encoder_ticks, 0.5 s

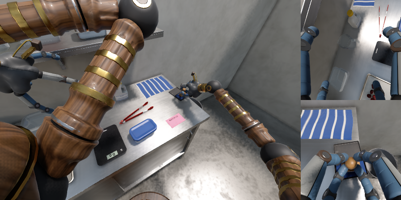R joints 35 57 -73 81 60 -49 128, 921 -51 81, 55 53 -64, 16 -82 -54, 26, tips 0 -22 179, 23 0 179, 0 24 179, -23 0 178. L joints -18 114 59 146 -96 -108 -28, 390 497 430, 62 9 -78, 20 -98 4, 195, tips 0 110 179, 110 0 179, 0 -110 179, -110 0 179. Torso joints 379. Camera 116 21 725, 68 18 -71, 26 -97 0
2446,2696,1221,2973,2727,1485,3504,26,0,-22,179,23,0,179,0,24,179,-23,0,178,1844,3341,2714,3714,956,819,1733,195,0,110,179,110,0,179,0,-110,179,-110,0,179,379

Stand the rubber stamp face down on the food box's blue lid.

2462,2736,1231,3049,2758,1426,3531,12,0,-12,174,6,0,170,0,8,171,-9,0,171,1845,3342,2714,3715,955,819,1732,195,0,110,179,110,0,179,0,-110,179,-110,0,179,379
